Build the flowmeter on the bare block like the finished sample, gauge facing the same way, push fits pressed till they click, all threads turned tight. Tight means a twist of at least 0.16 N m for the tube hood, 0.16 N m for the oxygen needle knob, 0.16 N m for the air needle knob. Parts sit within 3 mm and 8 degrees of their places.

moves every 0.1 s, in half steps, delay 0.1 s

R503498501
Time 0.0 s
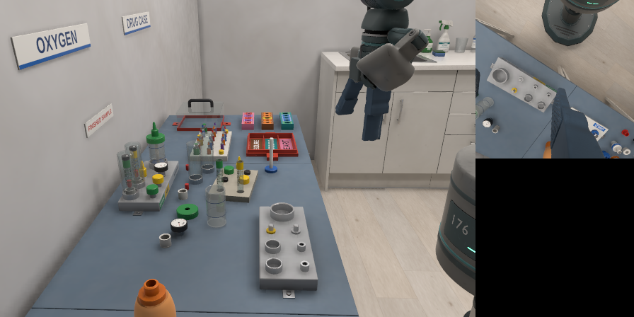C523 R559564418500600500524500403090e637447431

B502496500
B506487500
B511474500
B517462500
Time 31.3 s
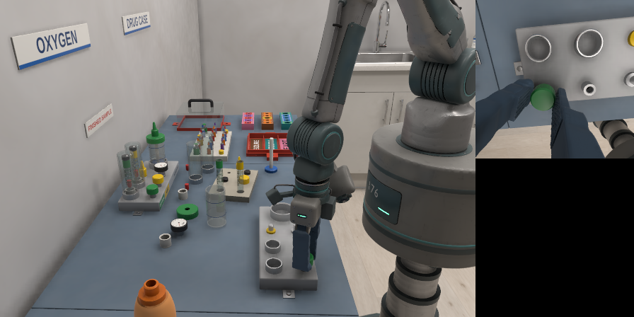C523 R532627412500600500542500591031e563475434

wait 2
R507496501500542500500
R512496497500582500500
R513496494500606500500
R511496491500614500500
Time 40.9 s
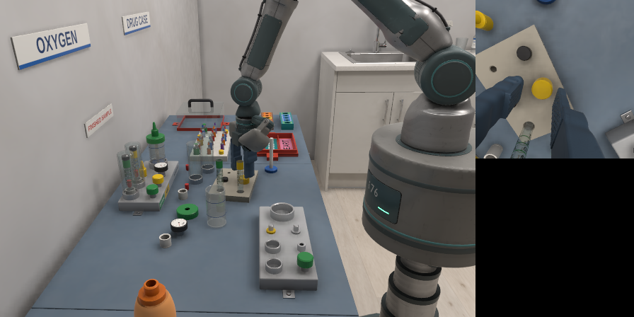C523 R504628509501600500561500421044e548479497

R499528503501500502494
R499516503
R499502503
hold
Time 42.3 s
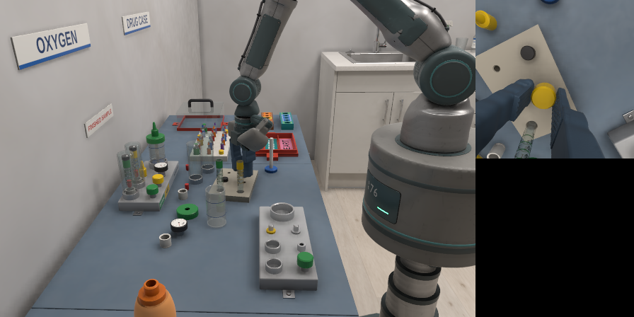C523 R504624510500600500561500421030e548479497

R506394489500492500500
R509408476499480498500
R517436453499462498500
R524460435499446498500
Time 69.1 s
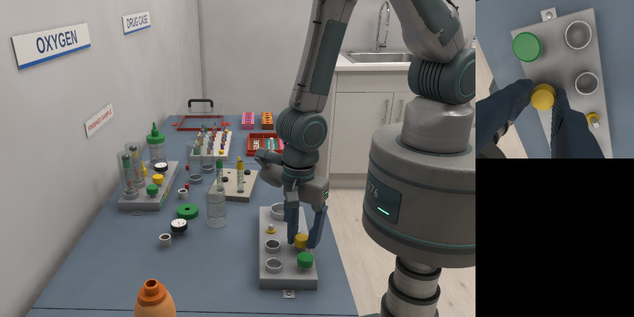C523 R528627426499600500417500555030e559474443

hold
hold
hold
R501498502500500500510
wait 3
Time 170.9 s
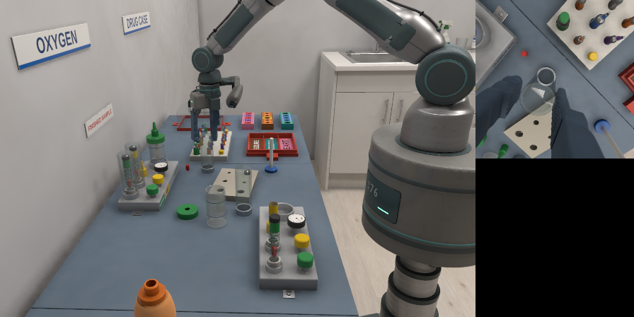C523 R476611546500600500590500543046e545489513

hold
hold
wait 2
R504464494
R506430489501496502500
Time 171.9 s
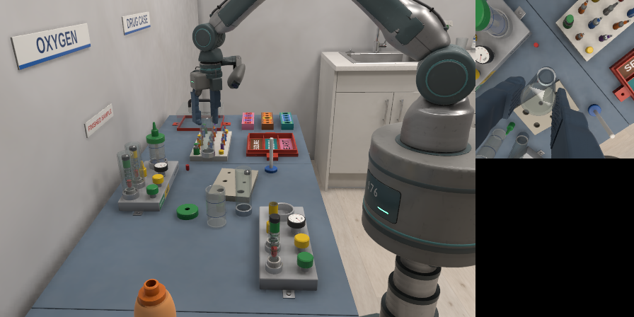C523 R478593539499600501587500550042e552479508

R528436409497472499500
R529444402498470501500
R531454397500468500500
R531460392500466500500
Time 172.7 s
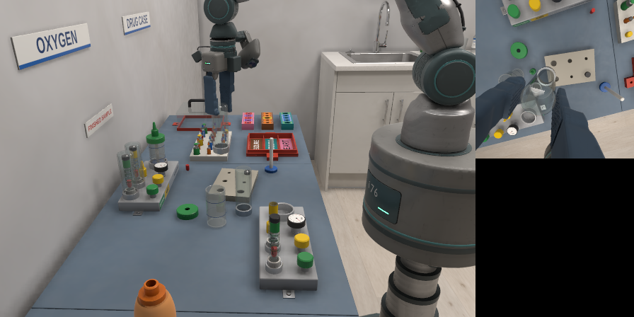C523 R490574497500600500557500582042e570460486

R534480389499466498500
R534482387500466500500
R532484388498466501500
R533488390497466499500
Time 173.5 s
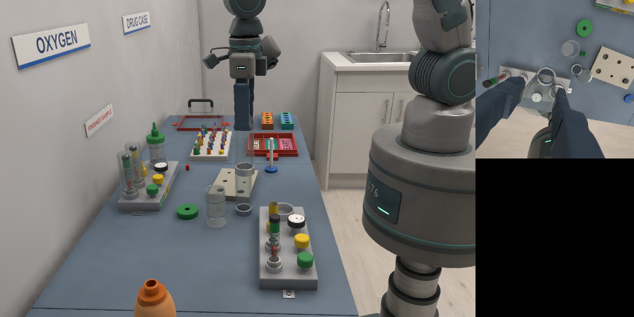C523 R503568451500600500511500599042e582454470

R533494390497464499500
R531496391499464498500
R530498393499466498500
R527500403498470501500
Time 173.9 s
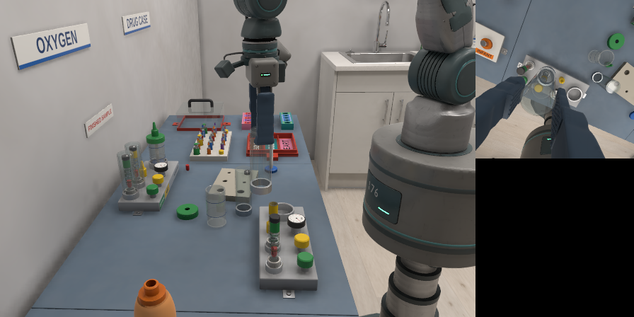C523 R510568428500600501485499599042e584454462

R522506425498478501500
R516512452497486499500
R507510477497492499500
hold
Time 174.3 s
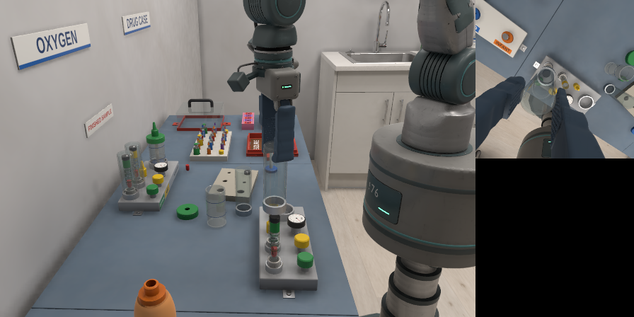C523 R514570414500600501471500596042e584455455

hold
hold
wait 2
R500498504
R501498506
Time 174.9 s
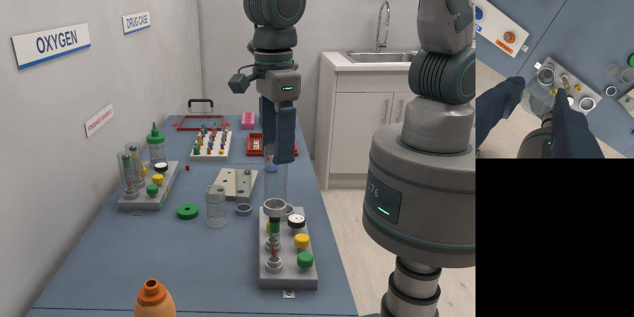C523 R514570413500600500470500595042e583455455

hold
hold
hold
R503510501
R503526503
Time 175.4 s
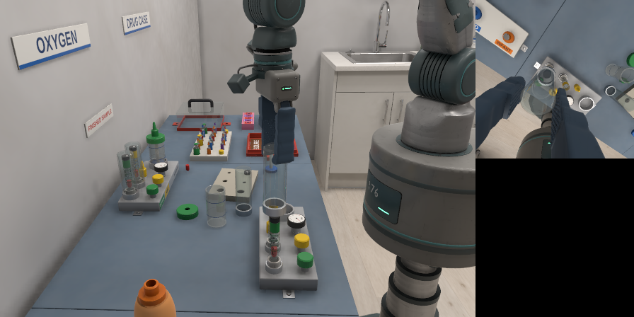C523 R514570414500600500470500595042e583455455

R503538503
R503542501
R503548501
R503556503
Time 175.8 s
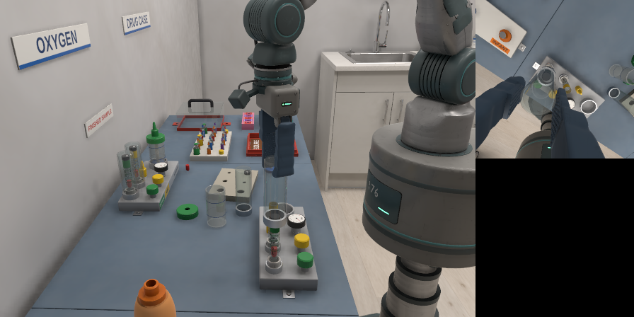C523 R514577414500600500470500595042e580457453

R503560503
R501560502
R501554502
R503544503
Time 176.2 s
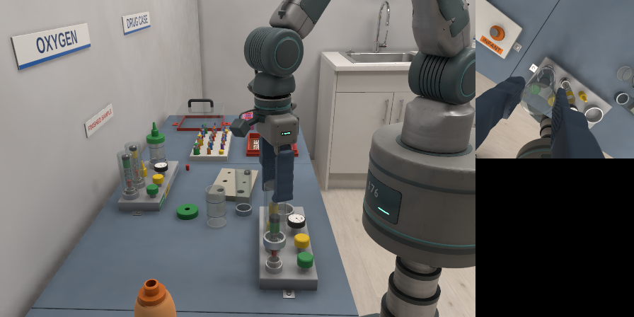C523 R514590414500600500470500595042e574461450

R503524503
hold
hold
hold
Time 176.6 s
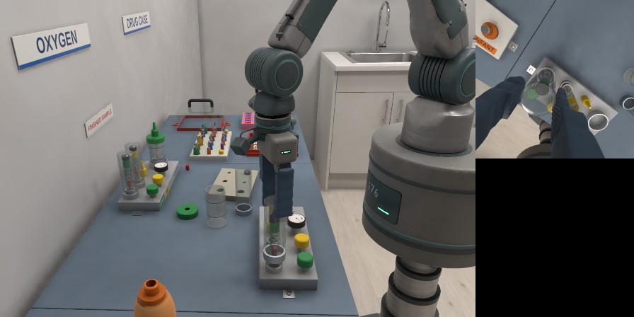C523 R514597414500600500470500595042e571464448

R500500500
R500504500
R500508500
R503508501
R503508501
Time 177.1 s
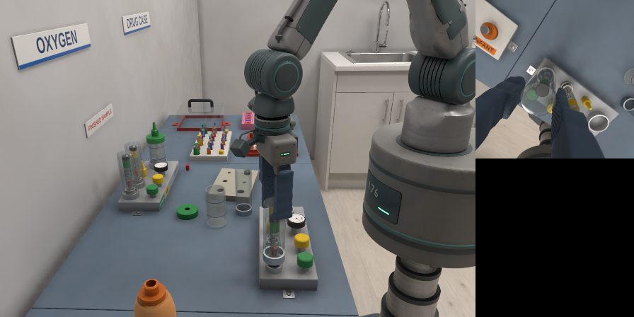C523 R514598414500600500470500595042e570464447

R501508502
R501508502
R501508502
R503510501
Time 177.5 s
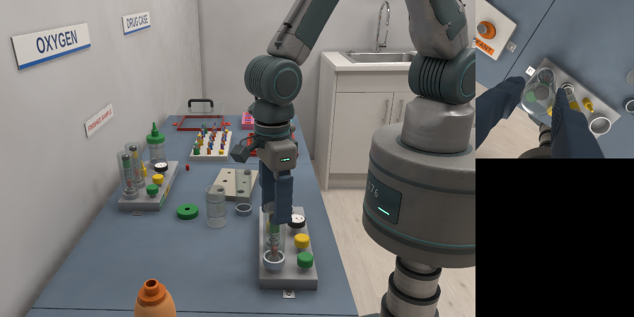C523 R514600414500600500470500595042e569465446

R503510501
R501508502
R501496502
hold
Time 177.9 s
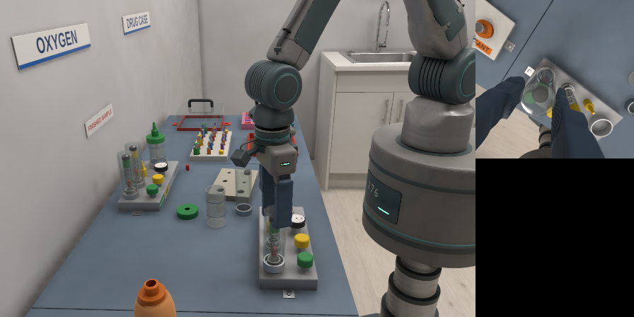C523 R514602414500600500470500595042e568466446

hold
hold
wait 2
R509498500500540500500
R518498501500580500500
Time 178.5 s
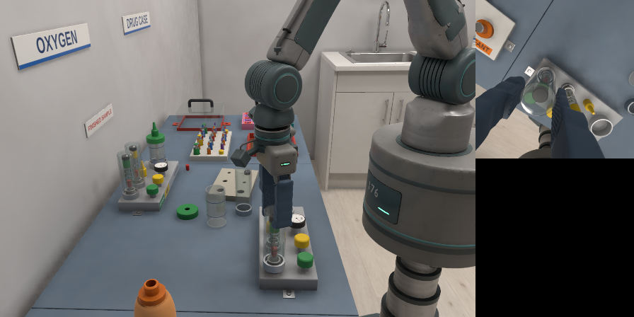C523 R514602414500600500472500596042e568466446

R521498497500604500500
R522498495500612500500
R519498489500616500500
R518498486500616500500
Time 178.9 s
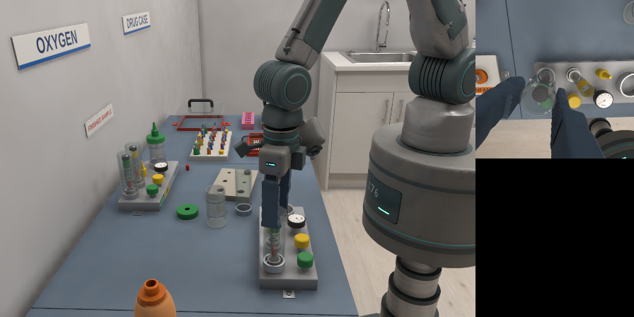C523 R518603414499600500546500589042e570465446

R514498483500616500500
R509498481500616500500
R504498479497616499500
R499498478497614499500
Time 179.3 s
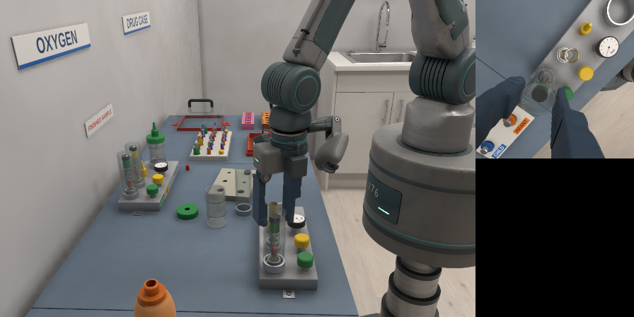C523 R520603410499600501597500525042e571465444

R496498480498614501500
R491498480498616501500
R486498484498616501500
R483498486499616503500
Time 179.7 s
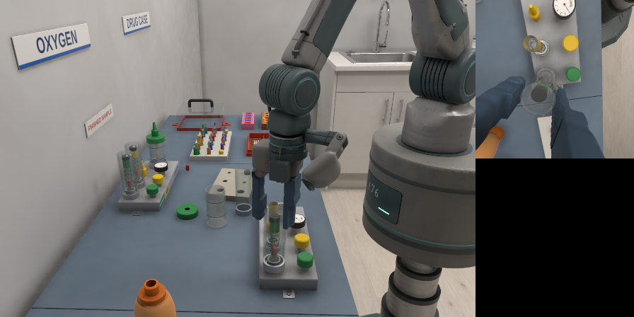C523 R520603406500600501583500445042e571466442

R481498491499616503500
R478498494499616503500
R478498501501614502500
R478498505502614504500
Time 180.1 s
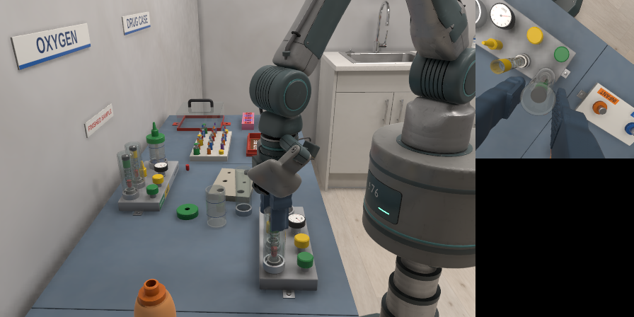C523 R516603404501600500515500401042e569468441

R478498510502616504500
R480498513501616502500
R484498518503616501500
R487498521503616501500
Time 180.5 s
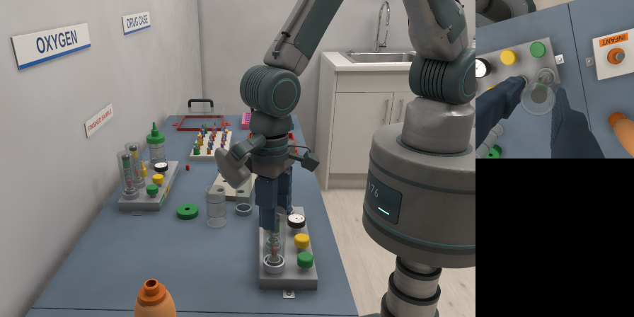C523 R512603405501600499437500423042e566469441

R493498523503616501500
R497498523503614501500
R502498525502614499500
R506498524502614499500
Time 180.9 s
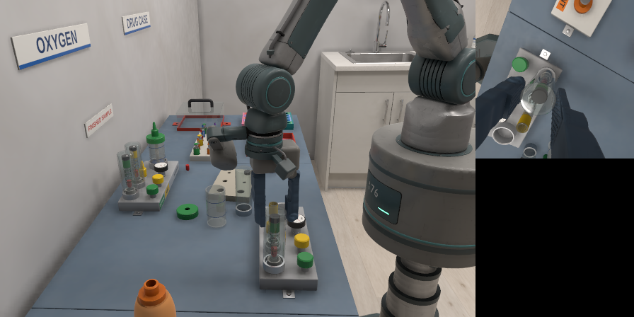C523 R510603409500600499400500495042e566469443

R510498522502608499500
R512498519502596499500
R509498511502560499500
hold
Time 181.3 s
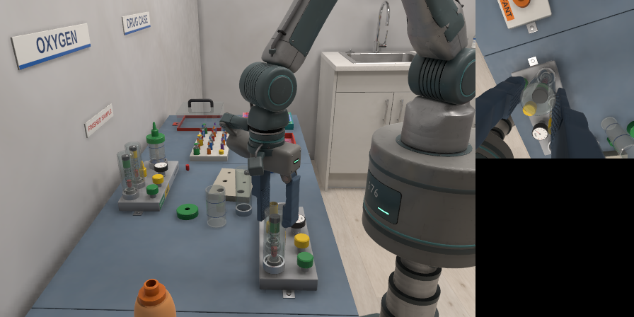C523 R511603412500600499423500563042e566467445

hold
hold
R501498502500500500510
R499498498500492500500
R493498494500456500500
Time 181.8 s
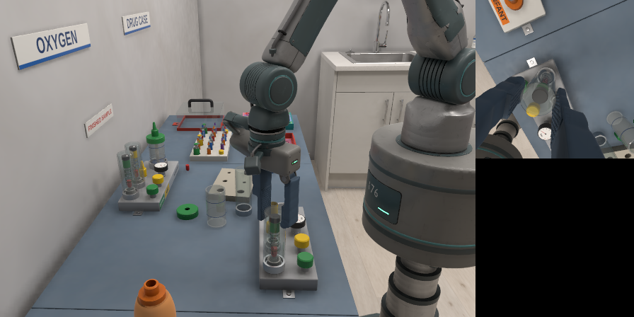C523 R511603413500600500425500566042e567467445

R488498488500414500500
R489498481500388500500
R495496478500382500500
R501496478500380500500
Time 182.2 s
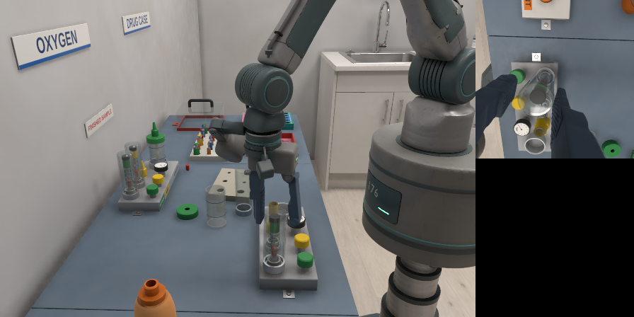C523 R509603410500600500402500520052e565469444

R508496479500380500500
R514498481497378499500
R519498483497378499500
R523498488498380501500
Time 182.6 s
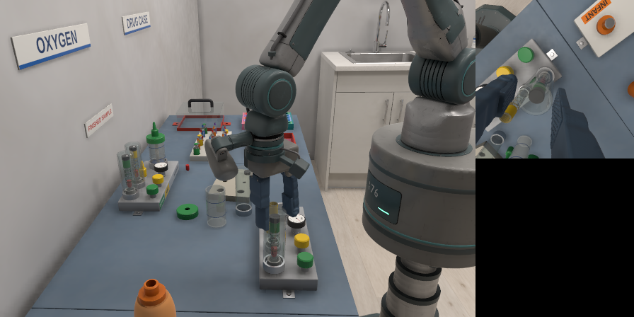C523 R510603405500600501422501437052e566470441

R525496491500380500500
R525496498500380500500
R525498502499380498500
R526498508499380498500
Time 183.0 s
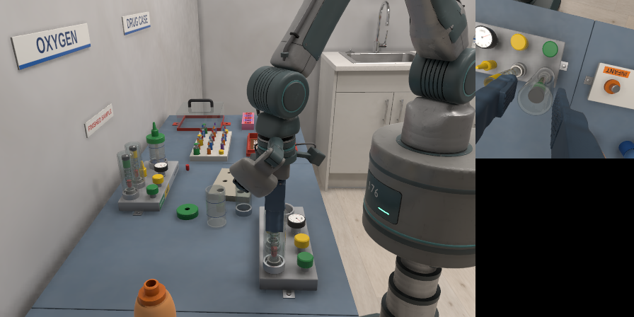C523 R515603403500600501498501400052e568469440

R523498514499378498500
R521496519497378499500
R517496523499380498500
R511496526500380500500
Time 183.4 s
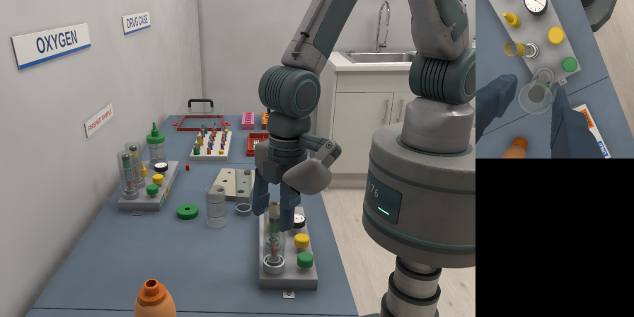C523 R520603405500600500576500435052e571466441

R507498525500380500500
R502498525499380498500
R496498526499380498500
R490498522500386500500
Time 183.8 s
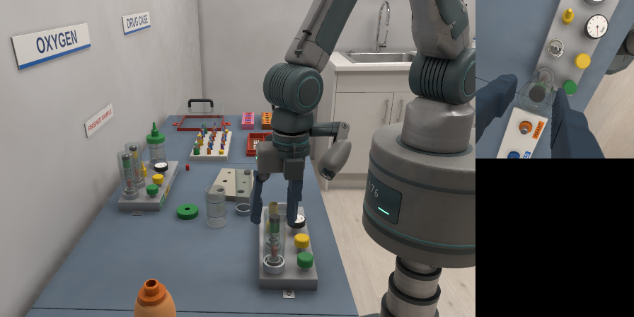C523 R521603410500600500599500516052e572465444

R488496516500400500486
R491496508500438500500
hold
R501498502
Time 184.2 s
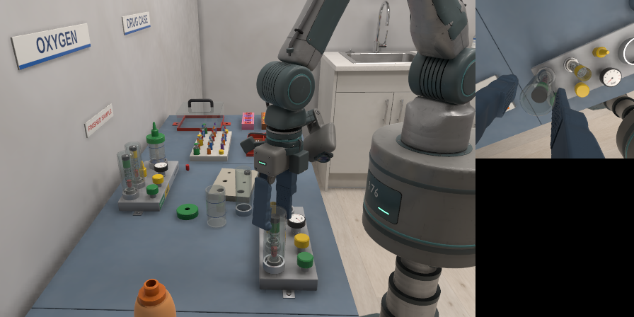C523 R519603413500600500566500575044e570465445

R503498501501506502500
R505498496501542502500
R509498490500582500500
R508498483500608500500
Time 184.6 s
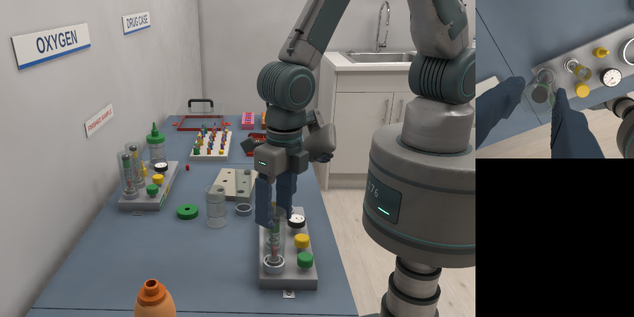C523 R519603413500600500574500568042e571465445

R506498480500616500500
R502498480500620500500
R497498479498622501500
R492498482498622501500
